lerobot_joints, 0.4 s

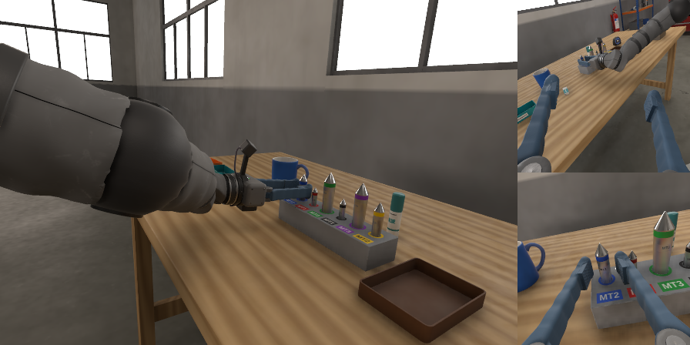R joints 69 5 -102 64 7 -81 -46, 791 -3 77, 99 -9 -10, -9 -100 0, 33. L joints -35 34 48 131 -80 76 -101, 352 332 203, 62 -77 -13, -75 -55 -37, 124. Camera 325 -519 286, 54 80 -25, 83 -55 5
{"right_j1.pos": 68.9, "right_j2.pos": 5.1, "right_j3.pos": -101.9, "right_j4.pos": 64.0, "right_j5.pos": 6.8, "right_j6.pos": -80.9, "right_j7.pos": -46.3, "right_grip.pos": 27, "left_j1.pos": -34.6, "left_j2.pos": 33.5, "left_j3.pos": 47.9, "left_j4.pos": 131.0, "left_j5.pos": -80.5, "left_j6.pos": 76.2, "left_j7.pos": -101.2, "left_grip.pos": 100}

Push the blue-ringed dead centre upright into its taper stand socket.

{"right_j1.pos": 69.1, "right_j2.pos": 4.8, "right_j3.pos": -102.3, "right_j4.pos": 62.8, "right_j5.pos": 6.6, "right_j6.pos": -79.5, "right_j7.pos": -46.3, "right_grip.pos": 0, "left_j1.pos": -34.6, "left_j2.pos": 33.5, "left_j3.pos": 47.9, "left_j4.pos": 131.0, "left_j5.pos": -80.4, "left_j6.pos": 76.2, "left_j7.pos": -101.3, "left_grip.pos": 100}
